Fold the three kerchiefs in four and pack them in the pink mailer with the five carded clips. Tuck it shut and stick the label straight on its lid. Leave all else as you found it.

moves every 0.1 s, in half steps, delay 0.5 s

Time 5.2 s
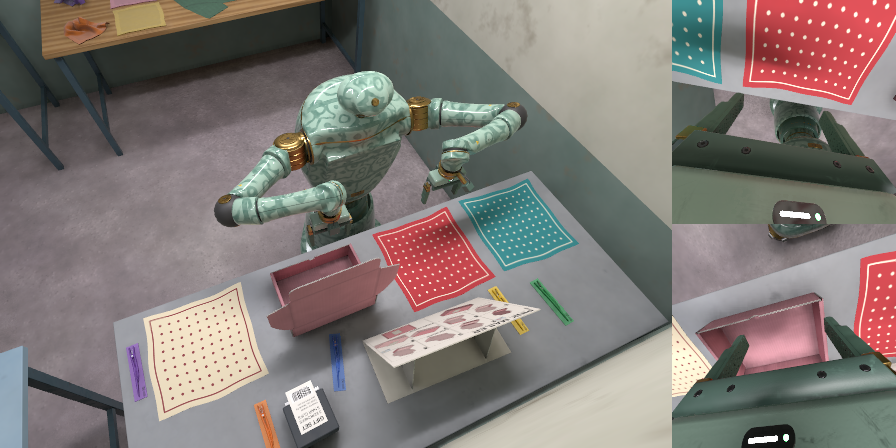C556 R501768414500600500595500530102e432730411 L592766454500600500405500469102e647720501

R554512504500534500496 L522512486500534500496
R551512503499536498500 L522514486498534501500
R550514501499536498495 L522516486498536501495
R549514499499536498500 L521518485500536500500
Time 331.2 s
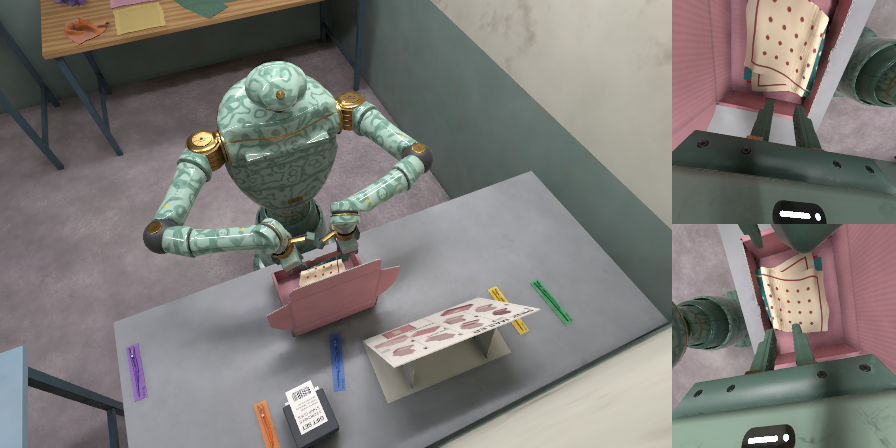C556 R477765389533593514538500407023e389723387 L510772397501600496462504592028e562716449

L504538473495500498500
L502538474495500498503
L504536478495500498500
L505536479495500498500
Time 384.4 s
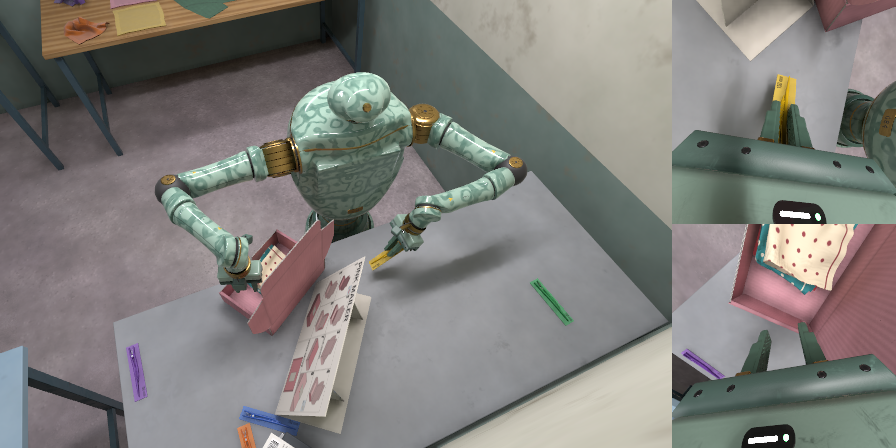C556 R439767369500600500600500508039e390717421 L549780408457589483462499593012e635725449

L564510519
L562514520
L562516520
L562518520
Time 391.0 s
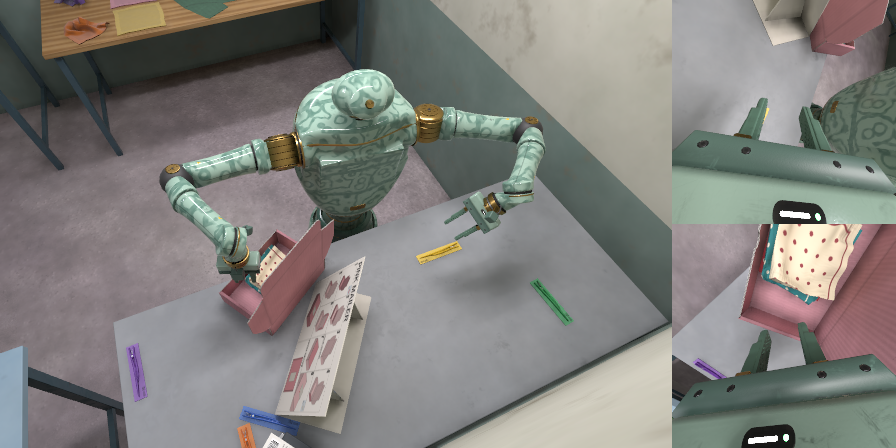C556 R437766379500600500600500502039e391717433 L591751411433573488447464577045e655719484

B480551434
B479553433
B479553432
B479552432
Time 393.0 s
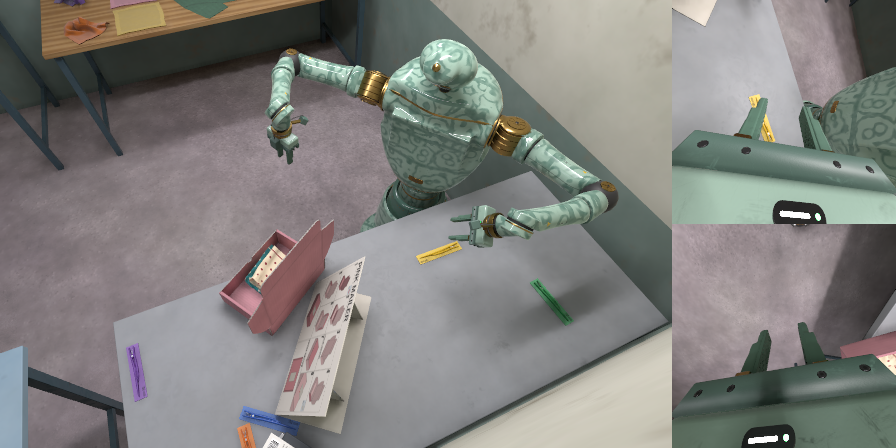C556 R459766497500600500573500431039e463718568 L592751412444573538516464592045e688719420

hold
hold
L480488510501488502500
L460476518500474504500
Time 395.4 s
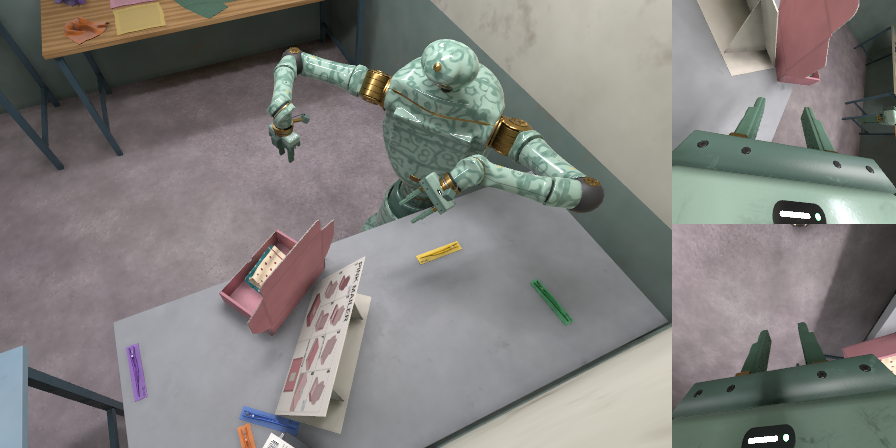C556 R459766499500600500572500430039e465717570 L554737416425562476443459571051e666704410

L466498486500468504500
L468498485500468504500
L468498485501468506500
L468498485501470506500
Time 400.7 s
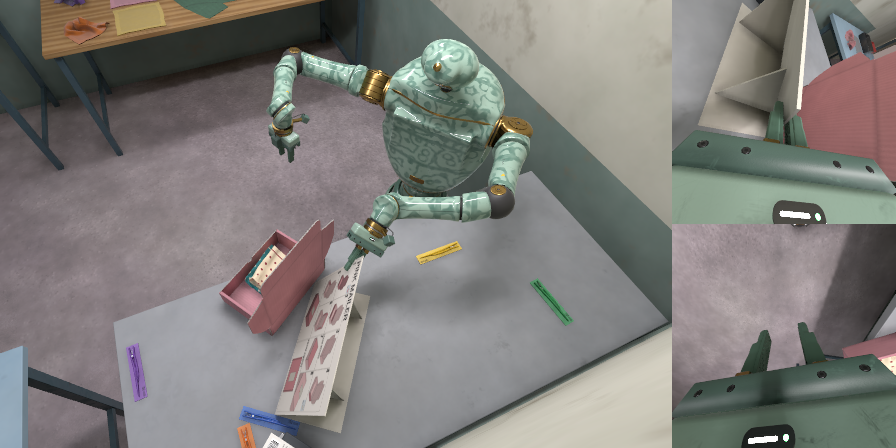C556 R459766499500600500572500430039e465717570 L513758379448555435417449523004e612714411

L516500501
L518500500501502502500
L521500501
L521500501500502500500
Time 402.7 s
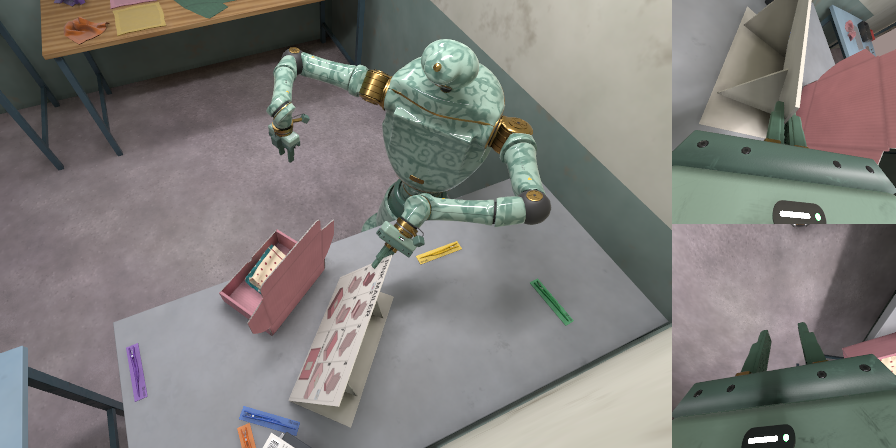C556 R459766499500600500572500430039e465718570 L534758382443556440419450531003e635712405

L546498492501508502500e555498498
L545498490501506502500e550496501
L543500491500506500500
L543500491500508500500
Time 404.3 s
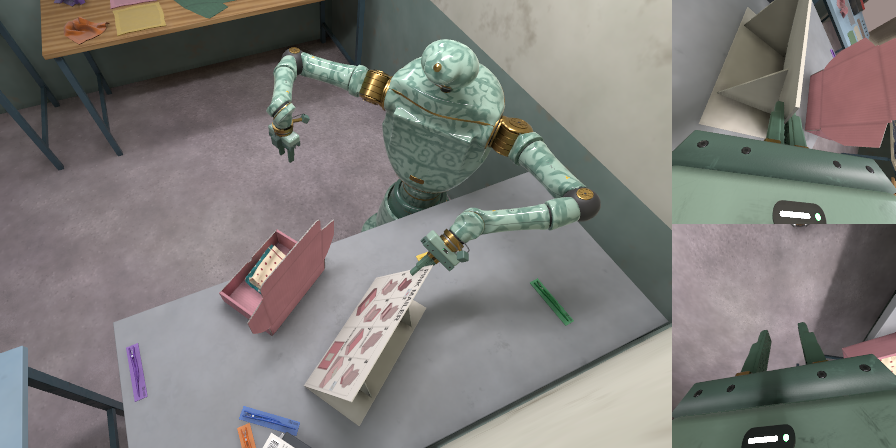C556 R459766499500600500572500430039e465718570 L562758376430556455428449548003e670712410

L545498483500508500500
L546498481500508500500
L545498479498508501500e532510519
L545498479498508501500e532518517
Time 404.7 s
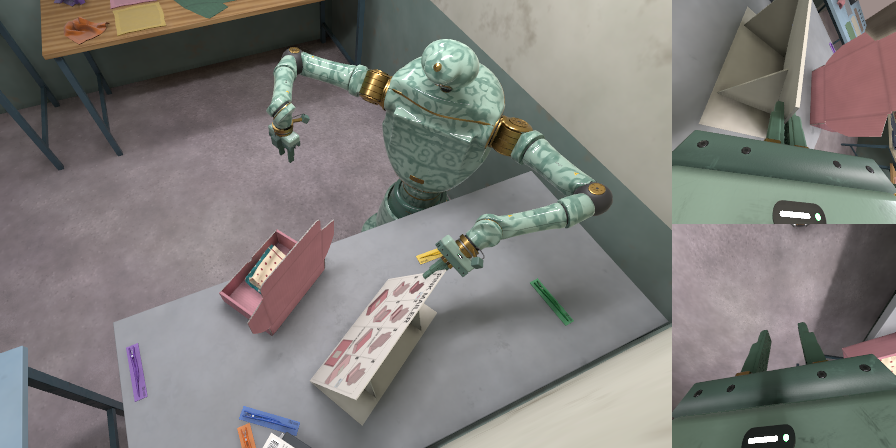C556 R459766499500600500572500430039e465717570 L570758373427556460432449553003e677712413

L546498481499510498500
L545498479500510500500
L544498480500510500500
L542500481498508501500
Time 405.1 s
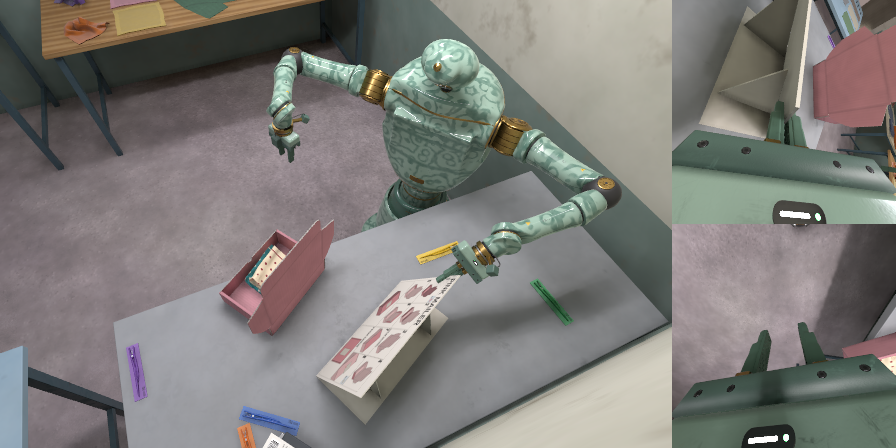C556 R459766499500600500572500430039e465717570 L580758370424556466437449558003e686712418

L542498481498508501500
L542498481500508500500
L540498482500510500500
L539500484500508500500
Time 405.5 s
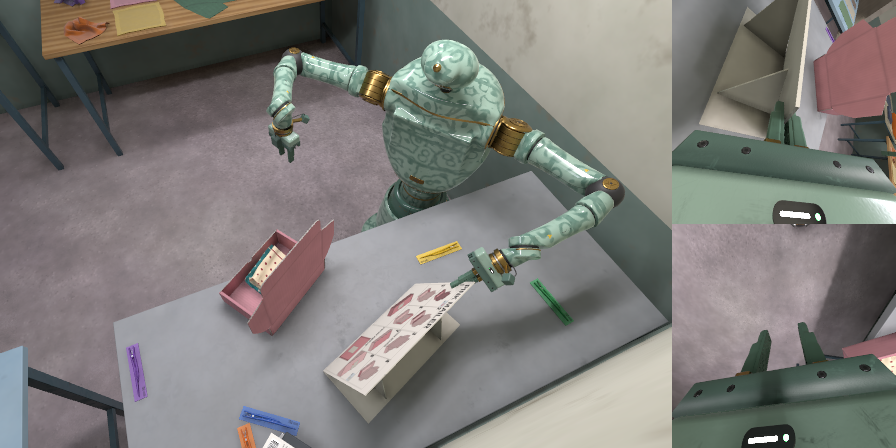C556 R459766499500600500572500430039e465718570 L589758366422556473442449564003e691716421

L539498484500508500500
L538498483500508500500
L536498483501508502500
L536500483499508503500
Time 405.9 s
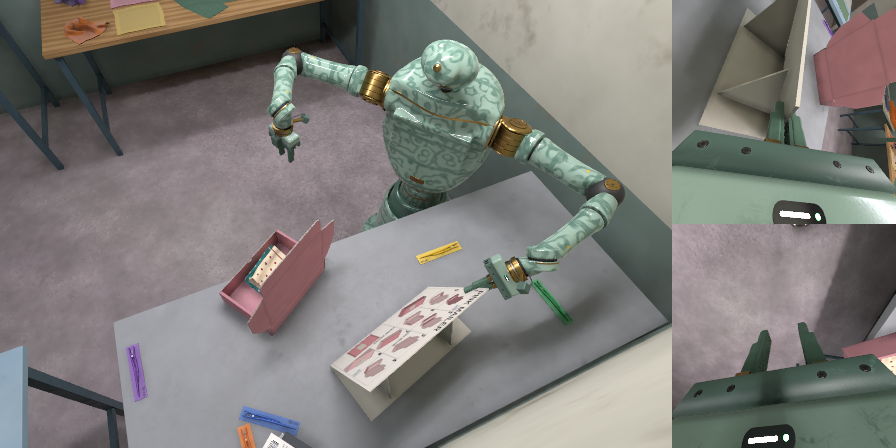C556 R459766499500600500572500430039e465718570 L598758362420556479447450569003e694719423

L536498483498508501500
L536498483500508500500
L535498484500508500500
L534500483500508500500
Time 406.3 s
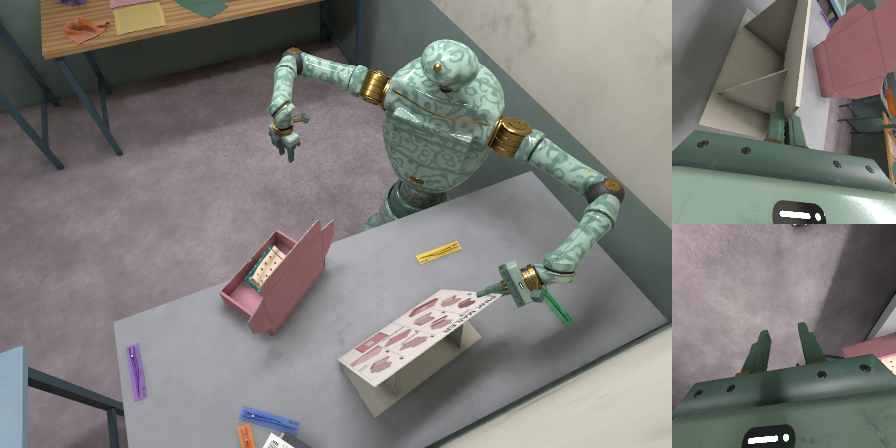C556 R459766499500600500572500430039e465718570 L606758359418556486453449572003e695721424

L534500483500508500500
L535500484500508500500
L533500485500508500500
L532500483500508500500
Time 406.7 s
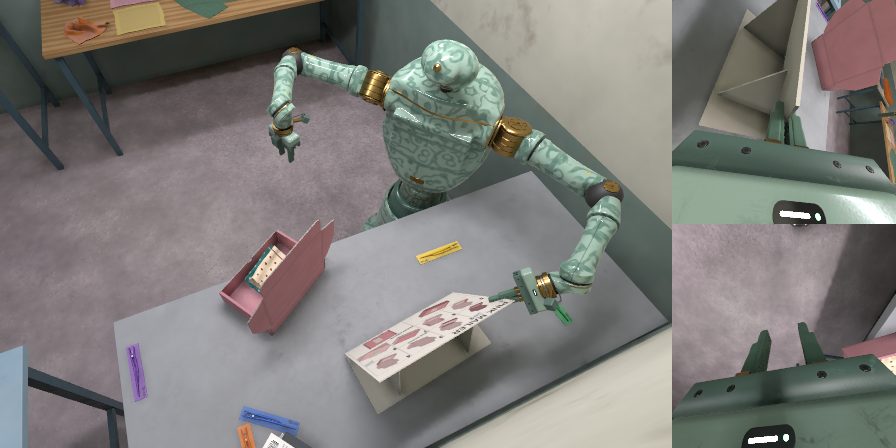C556 R459766499500600500572500430039e465718570 L613758356417555491458449575003e694721423

L532500483500508500500
L531500486501506502500
L520500492
hold
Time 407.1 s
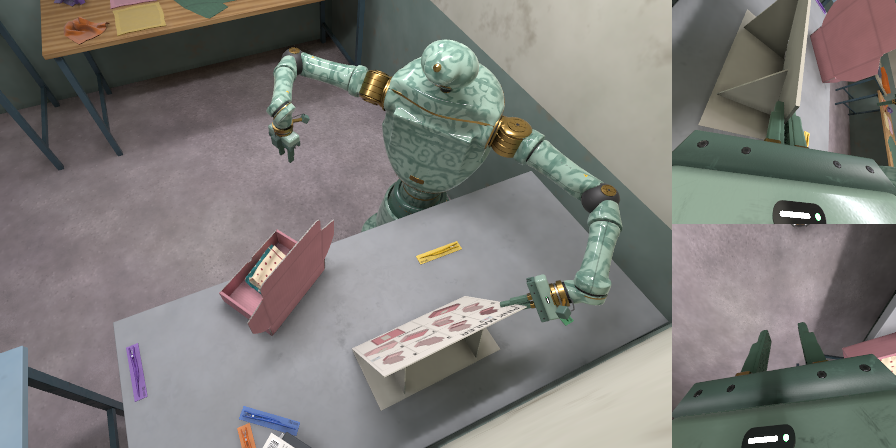C556 R459766499500600500572500430039e465718570 L621758352417556498464450579003e691725421

L500498500500500500500
hold
hold
hold
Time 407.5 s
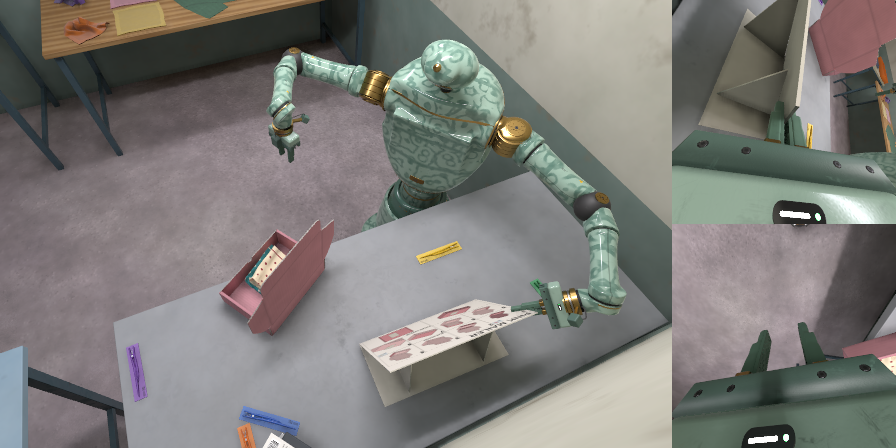C556 R459766499500600500572500430039e465718570 L626758350417556502468449580003e688729419

hold
L498496501
hold
hold
hold
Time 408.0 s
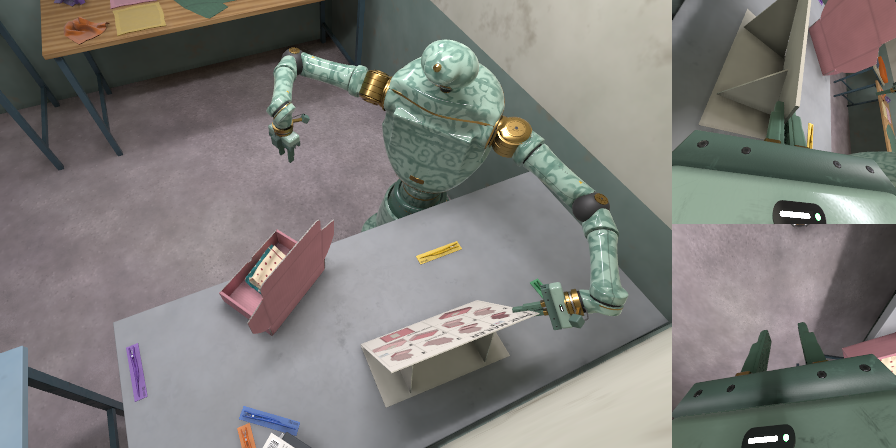C556 R459766499500600500572500430039e465718570 L627758349417556502468450580003e688730419

L501498502501500502511
hold
hold
L500500500
L500500500500500500514
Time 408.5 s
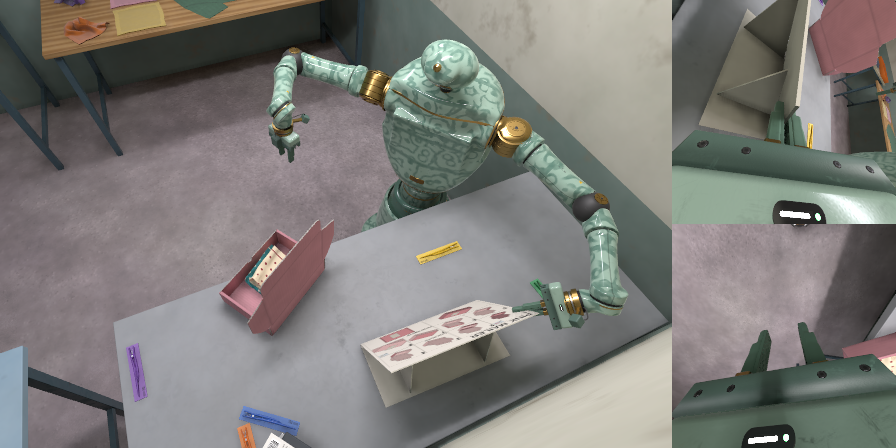C556 R459766499500600500572500430039e465718570 L626758349417556502468450580003e688730419

hold
hold
hold
L501500502500500500506
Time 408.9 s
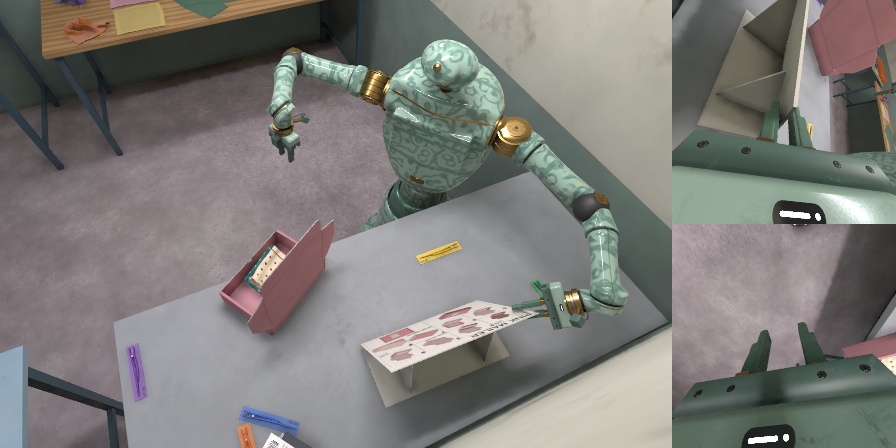C556 R459766499500600500572500430039e465718570 L627758349417555502469449580014e688730419

L504500503
L512498505e505508506
L524498508e510514511
L536500513500500500504
L545500517
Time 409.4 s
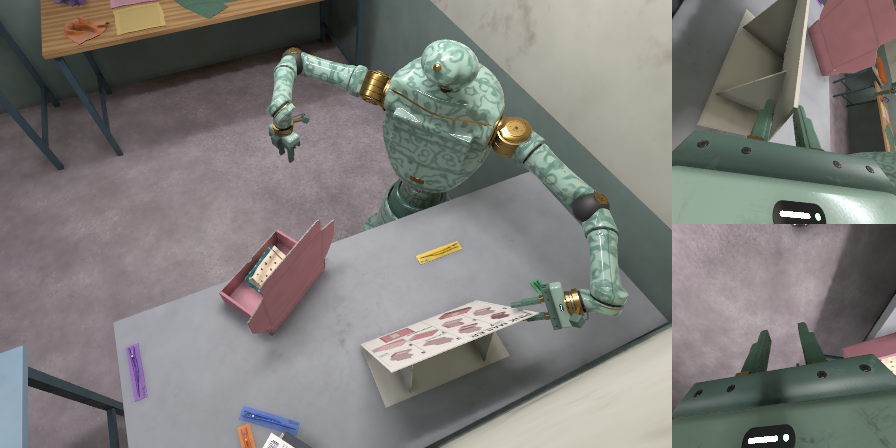C556 R459766499500600500572500430039e465718570 L627758349417555502468449580034e688730419

L553498520
L561500522
L550502519
L525500510
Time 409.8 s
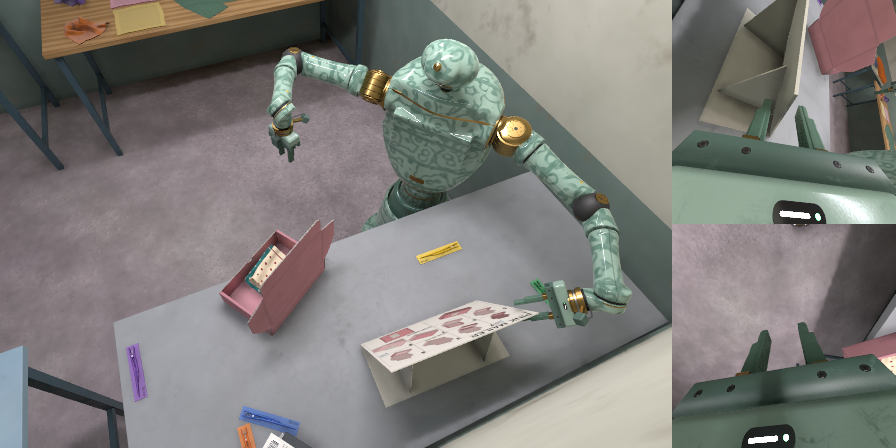C556 R459766499500600500572500430039e465717570 L631758351417555502468449580038e690732421

L505498502500500500503
hold
hold
hold
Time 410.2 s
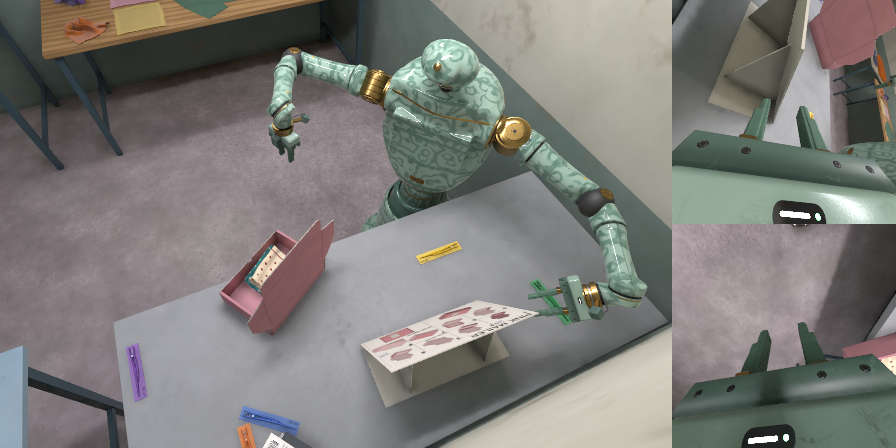C556 R459766499500600500572500430039e465717570 L641758355417555502468450580038e695732425

hold
hold
hold
L520508512503486494500
L540516525506474486500
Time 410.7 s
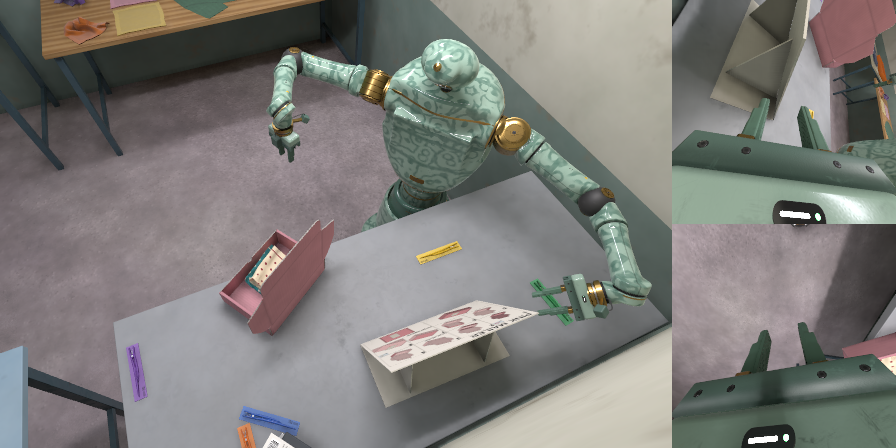C556 R459766499500600500572500430039e465717570 L643758355417555502468450580041e696733426

L552518532509468482500
L551518532510468484500
L546520528510468484500
L545522526509468482500
L543522527507468483500
L541520526507468483500
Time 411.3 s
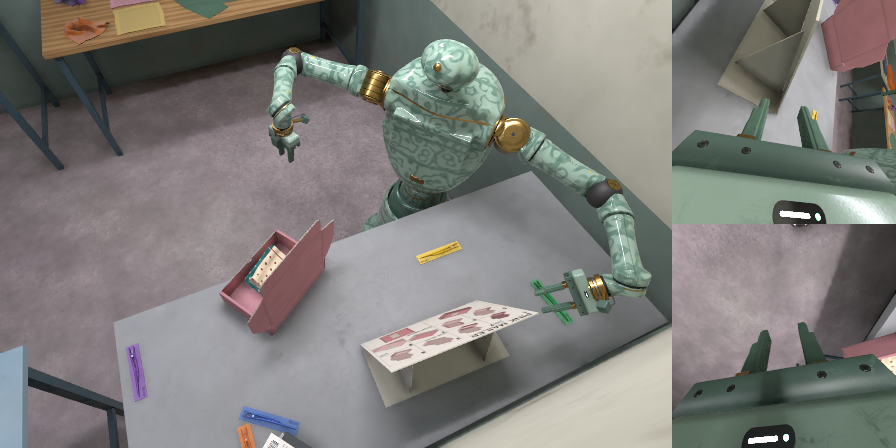C556 R459766499500600500572500430039e465717570 L648760358421561494456450574041e702729431

L535520525510468484500
L534522523510468484500
L534524523509468482500e498446526
L533522524509468482500
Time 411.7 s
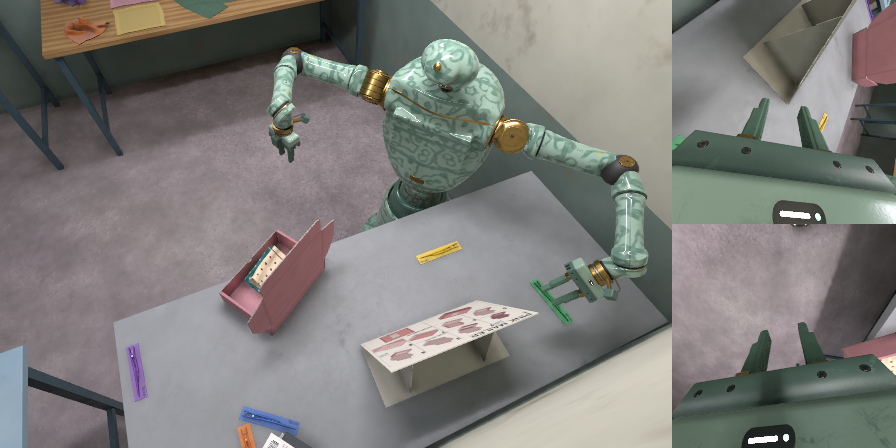C556 R459766499500600500572500430039e465717570 L659765365434572479432453556041e712714446

L531520525509468482500
L531522525509468482500
L530524523509468482500
L527524522510468484500
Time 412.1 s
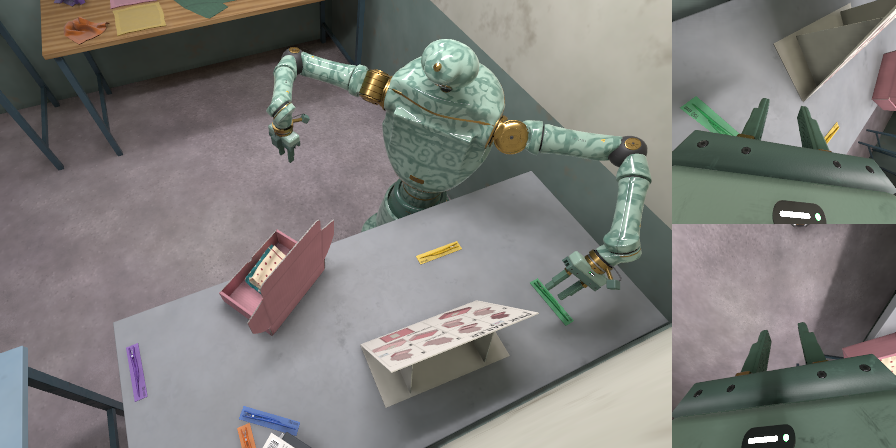C556 R459766499500600500572500430039e465717570 L666769370449581469415460535041e713704453

L524524521510468484500
L524526521509466482500
L522528520507466483500
L519530519507468483500
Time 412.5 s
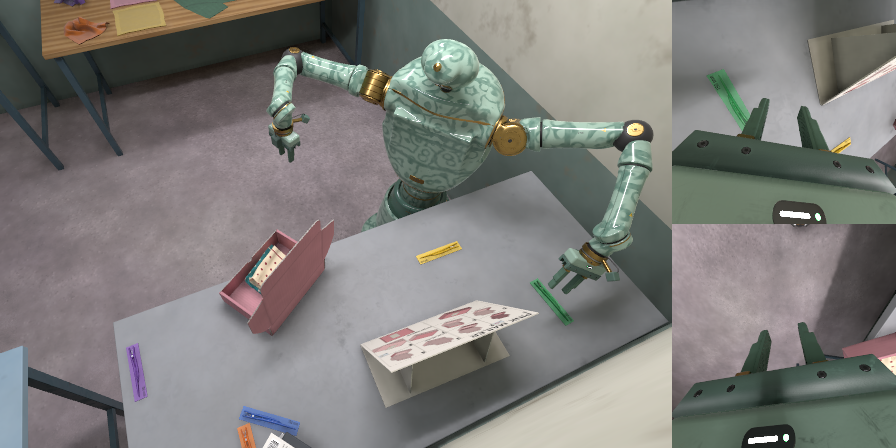C556 R459766499500600500572500430039e465717570 L673774375468588465405470512041e709692455

L516536519509468482500
L516540519509468482500
L514542518509466482500e366480411
L511542517508470485500e381502422
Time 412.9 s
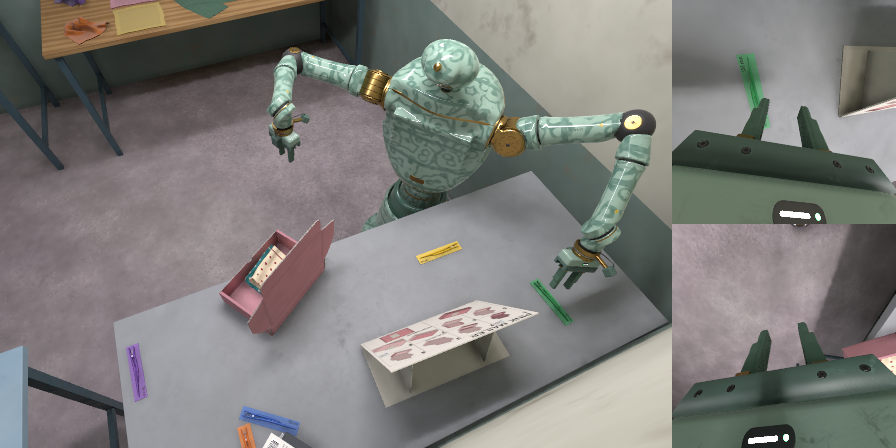C556 R459766499500600500572500430039e465717570 L678779379488593464403482487041e699680449

L506528512507480492500e428510452
Le473506482
L503500501500498500500e499500498
L501500502e503500501
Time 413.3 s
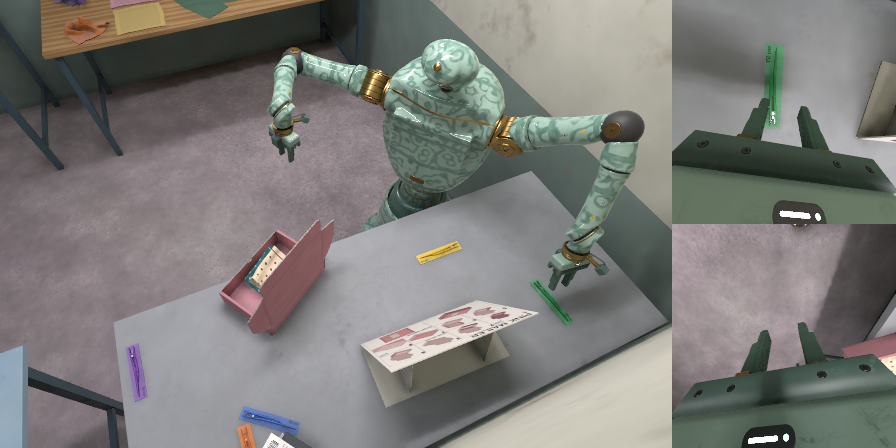C556 R459766499500600500572500430039e465717570 L681787382507595469407496464041e675671433

Le503500501
Le501500502
Le501500502
Le500500500
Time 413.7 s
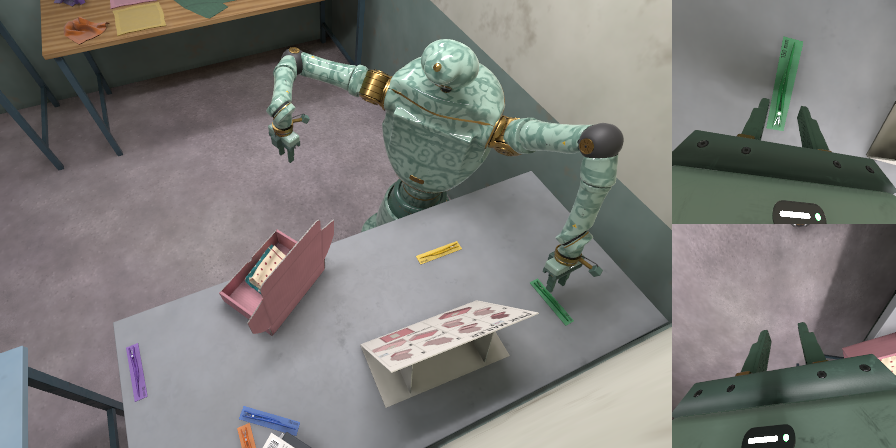C556 R459766499500600500572500430039e465717570 L681791384513595473410500456041e665673427

Le500500500
Le500500500
hold
Le509500504
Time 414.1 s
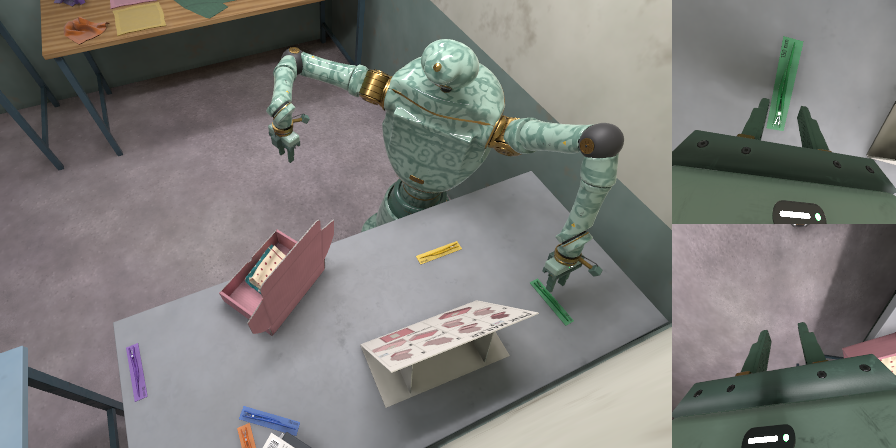C556 R459766499500600500572500430039e465718570 L681791384513595473410500456041e666673427

Le536502513
Le568508528
Le585518535
Le590528539
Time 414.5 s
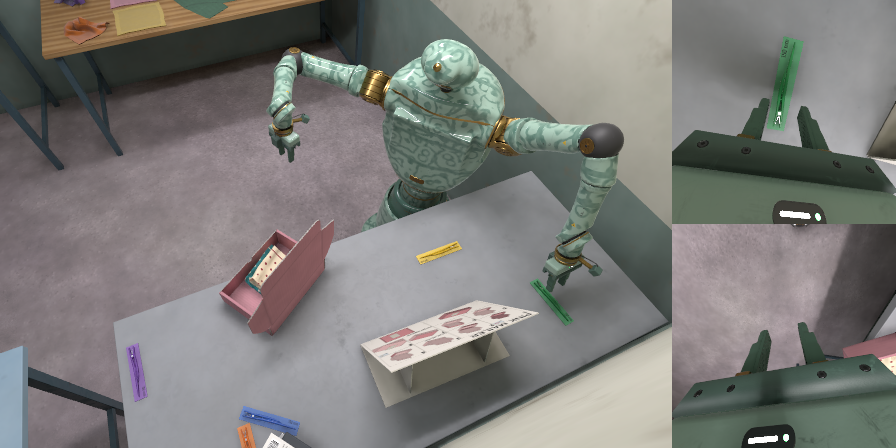C556 R459766499500600500572500430039e465718570 L681791384513595473410500456041e666673427

Le588534540
L498500501e583542538
Le577550537
Le570556536
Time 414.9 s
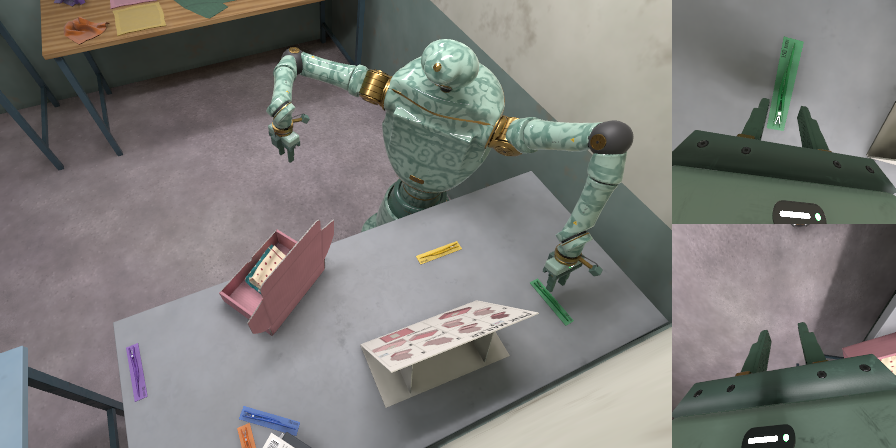C556 R459766499500600500572500430039e465718570 L681791384513595473410500456041e678675432

L499500498e563560535
Le554560531
Le545558526
L498498501e537556524
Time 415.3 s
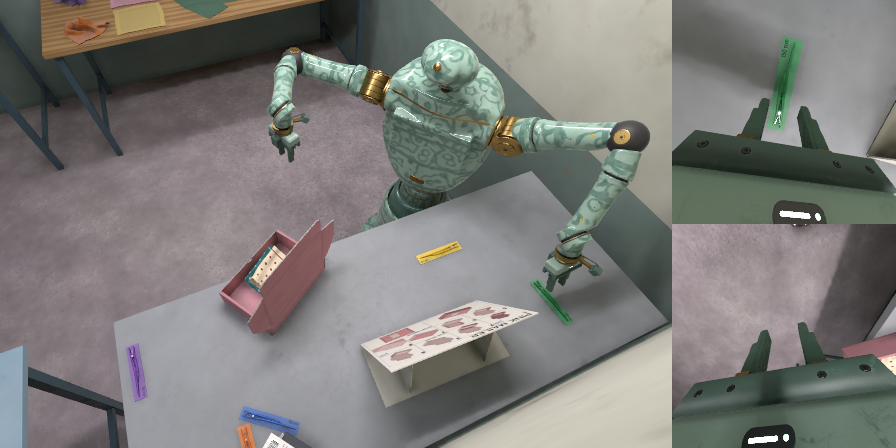C556 R459766499500600500572500430039e465717570 L681791384513595473410500456041e691680438

L498500501500502500500e532554522
Le525550518
Le518546513
L500498500e515542512
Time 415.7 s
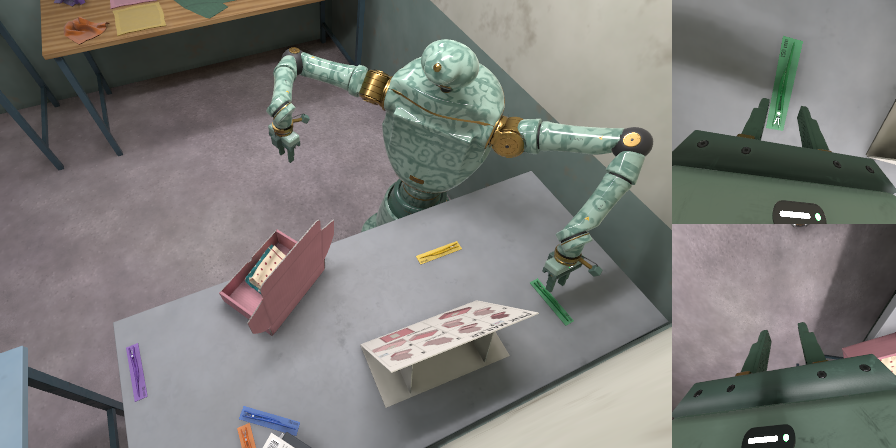C556 R459766499500600500572500430039e465717570 L681791384513595473410500456041e707695446

Le512540510
L500498500499500498500e513540511
L500500500e508536507
Le509534509
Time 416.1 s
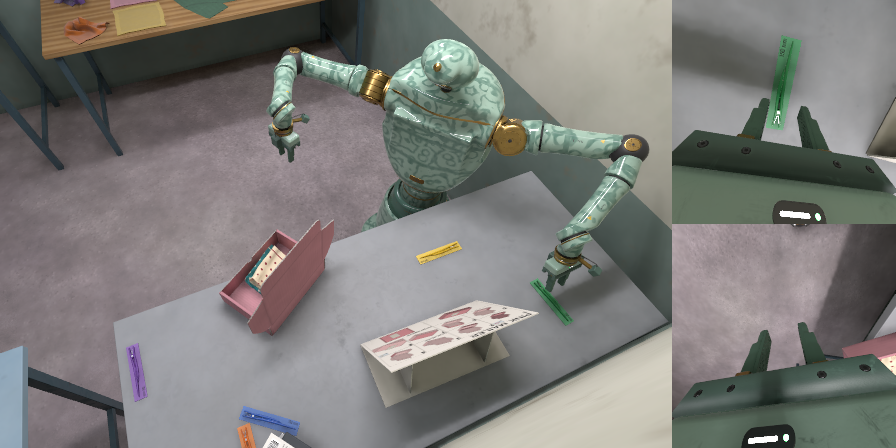C556 R459766499500600500572500430039e465717570 L681791384513595473410500456041e711703450

Le505534506
L499498498e506528508
hold
hold
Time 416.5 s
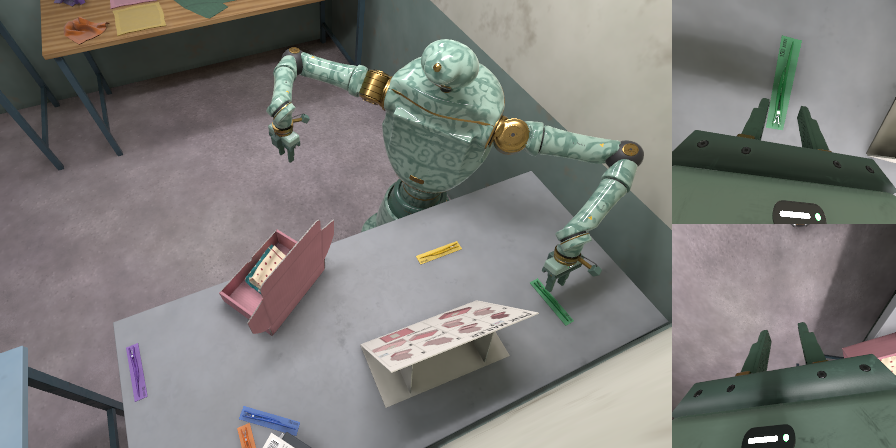C556 R459766499500600500572500430039e465718570 L681791384514595472410500456041e715714453

hold
hold
L507516496500500500496
L511534494
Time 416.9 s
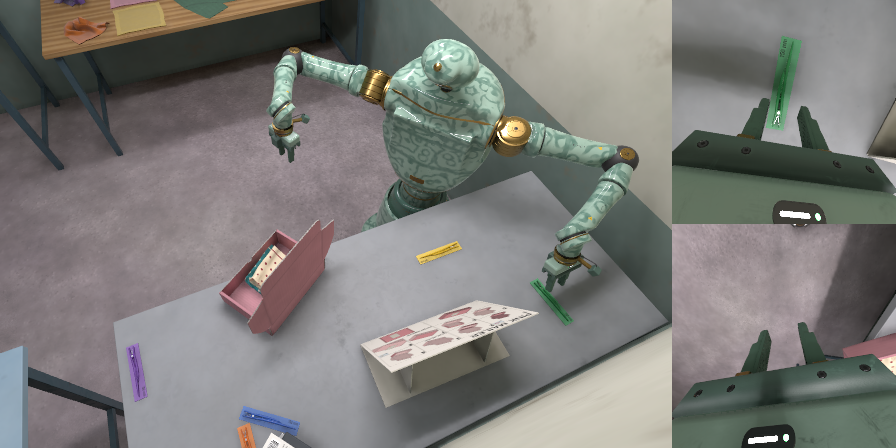C556 R459766499500600500572500430039e465717570 L681791384513595472410500456041e716719454

L512540494500498500500
L511536494500498500496
L507534496
L504530495
L504528495
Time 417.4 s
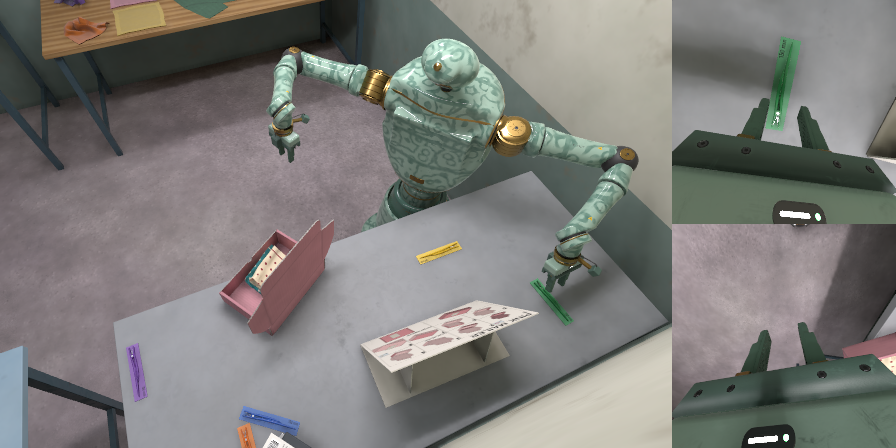C556 R459766499500600500572500430039e465717570 L682793383514595473410500456037e716719453

L504524495500500500497
L503522496
L501518497
L501512497
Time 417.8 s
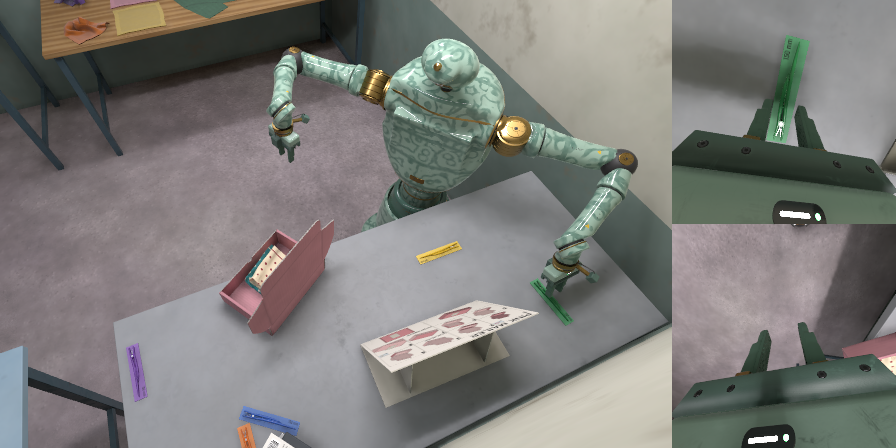C556 R459766499500600500572500430039e465717570 L684801382514595473411500455033e715720451

hold
hold
hold
hold
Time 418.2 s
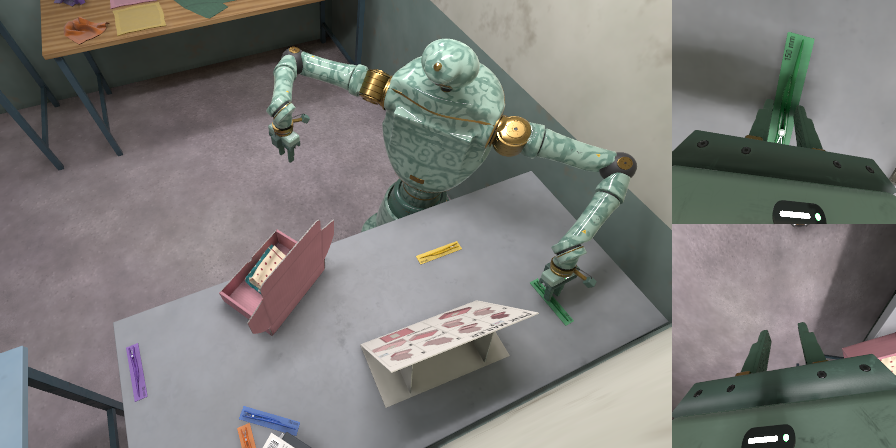C556 R459766499500600500572500430039e465717570 L685806381514595473411501455030e714721449

L500500500500498500497
hold
L501500502500500500497
hold
L500500500500500500497
hold
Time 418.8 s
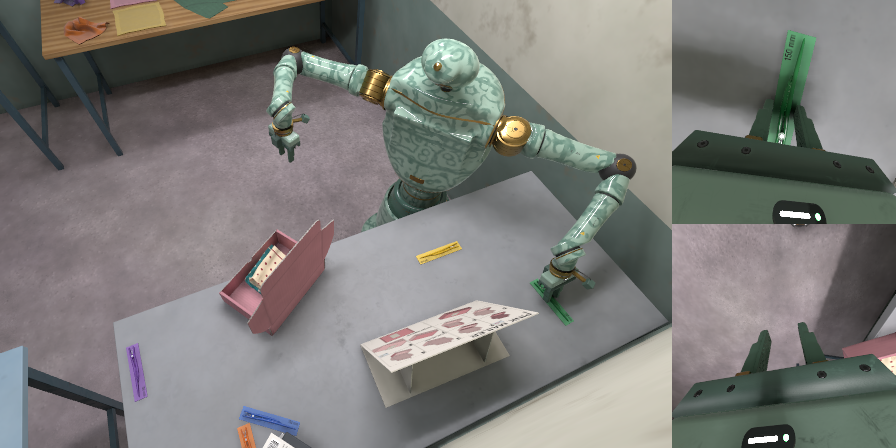C556 R459766499500600500572500430039e465717570 L685807381514595473411500455030e713721448

L500500500500500500497
L500500500
L500500500500500500497
hold
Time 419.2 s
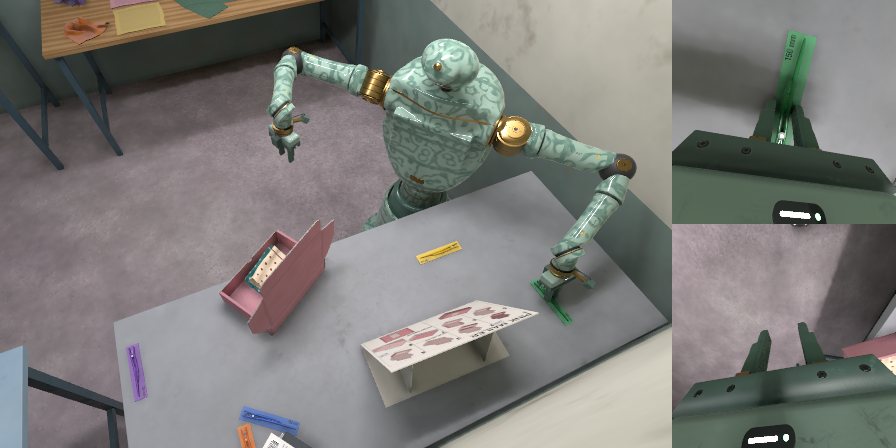C556 R459766499500600500572500430039e465717570 L685807381514595473411500455021e713721448

L500500500500500500497
hold
L500500500498500501497
hold
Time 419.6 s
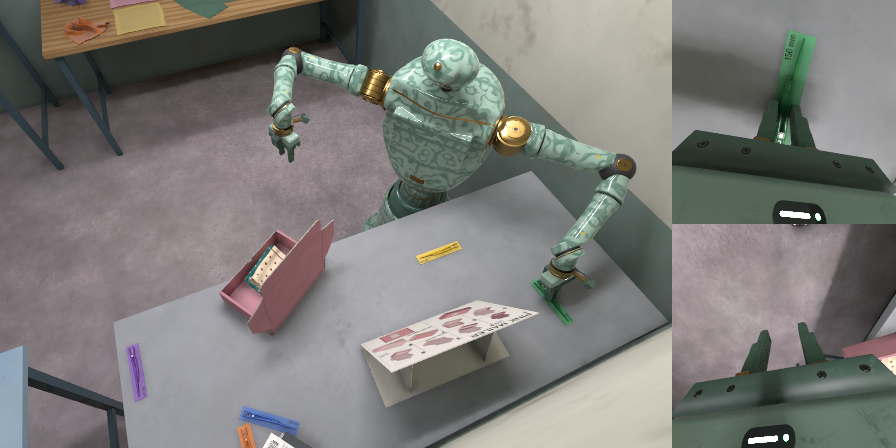C556 R459766499500600500572500430039e465717570 L685807381514595473411500455015e713721448

L501500502500500500497
L501500502500500500497
L500500500500500500497
L500500500500500500497
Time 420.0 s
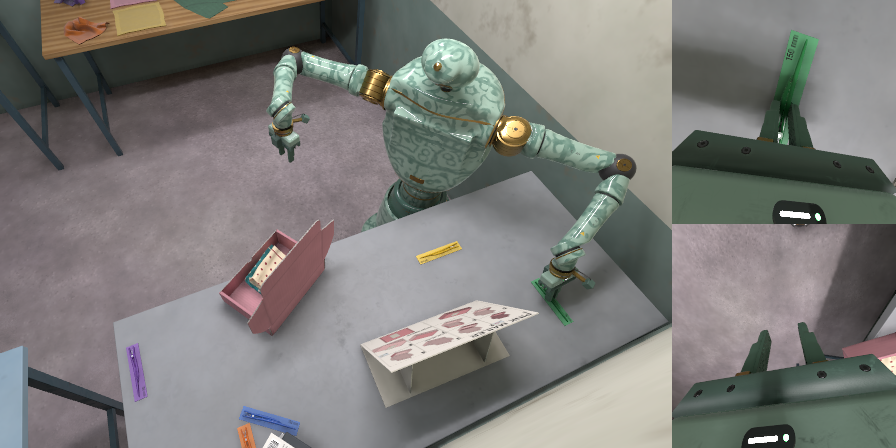C556 R459766499500600500572500430039e465717570 L685807381514595473411500455014e713722448

L500500500500500500497
L500500500500500500497
L500500500500500500497
L500502500500500500497
L499502498500500500497
L499502498500500500497
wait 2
L501492502
L499480503500500500497
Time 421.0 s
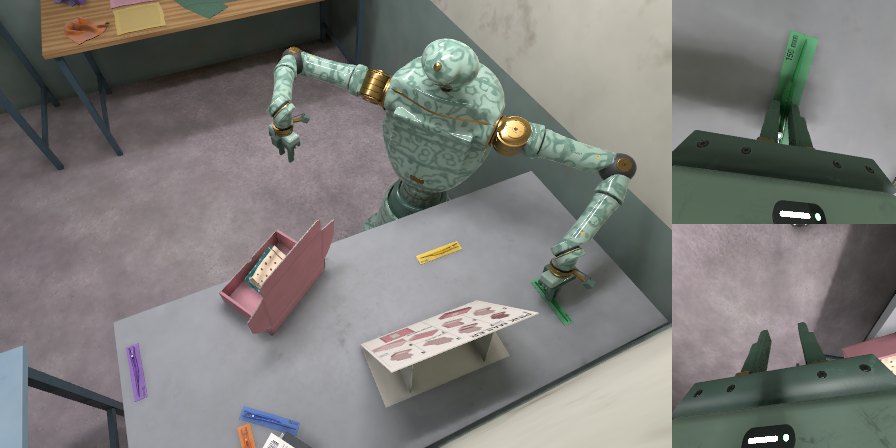C556 R459766499500600500572500430039e465717570 L685807381514595473411500455013e713721448

L498470505500500500497
L497466508500500500497
L495460512500500500497
L492456515500500500497
L489452522500500500497e508496525
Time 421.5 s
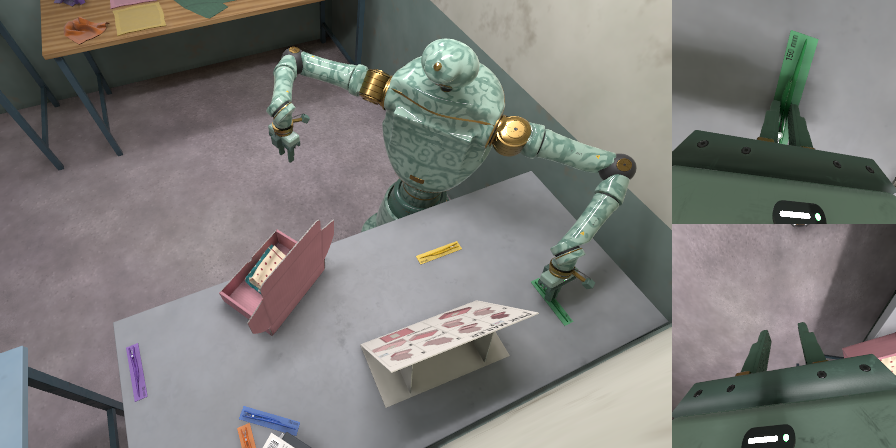C556 R459766499500600500572500430039e465717570 L685806381514595473411500455013e714721449

L485448528500500500497e510496528
L483442533500500500497
L482436539500500500497
L478432545500500500497
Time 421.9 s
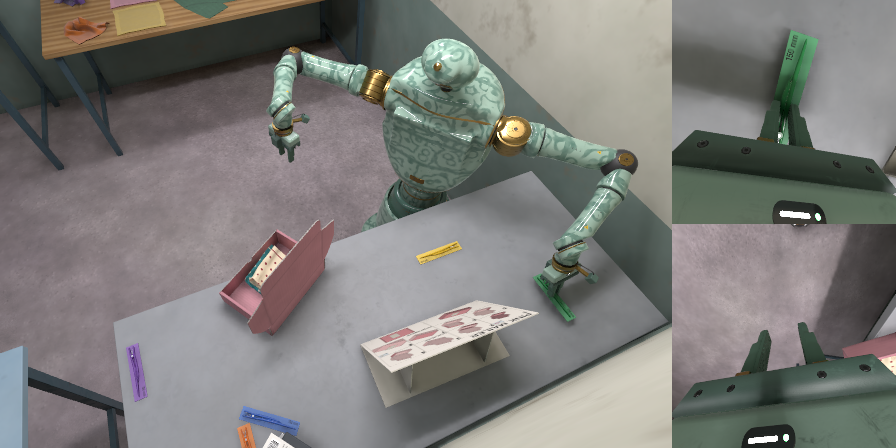C556 R459766499500600500572500430039e465717570 L683798383514595473411500455013e715719453

L478434545502500499497
L486456530502500499497
hold
hold
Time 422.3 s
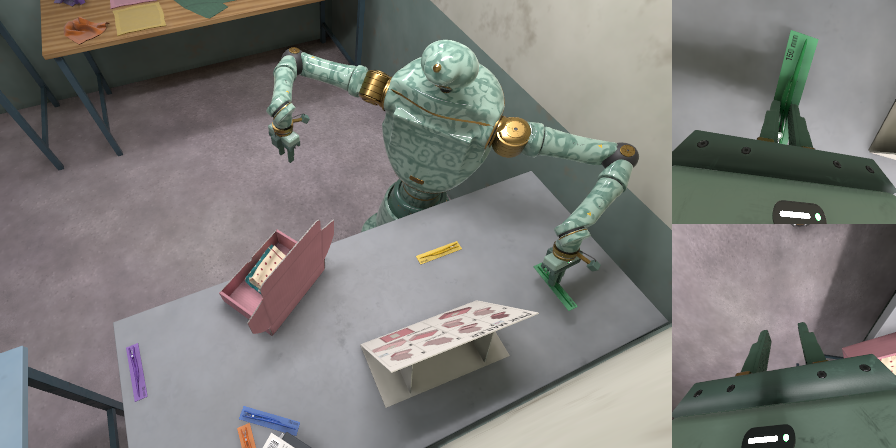C556 R459766498500600500572500430039e465717570 L681789388514595472411500455013e717718458

hold
hold
B501497503
B502490509
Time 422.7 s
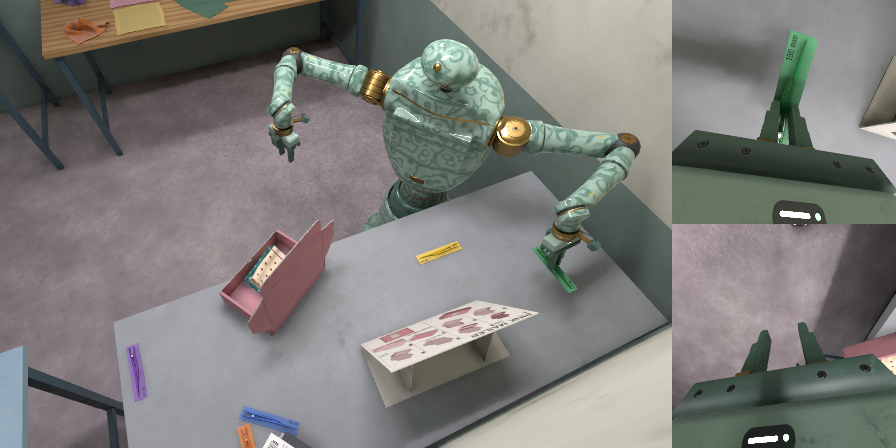C556 R459766499500600500572500430039e465717570 L677776397514595472411500455013e718714463

B504483516
B505476523
R498500501 B507469529
B508463535
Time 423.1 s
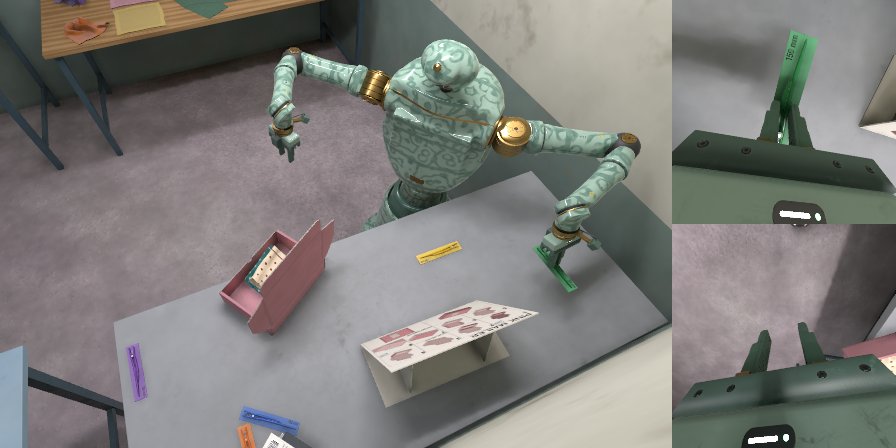C556 R459766499500600500572500430039e465717570 L677776397514595473411501455013e718715463

B510457541
B512451547
B514446551
B515442555
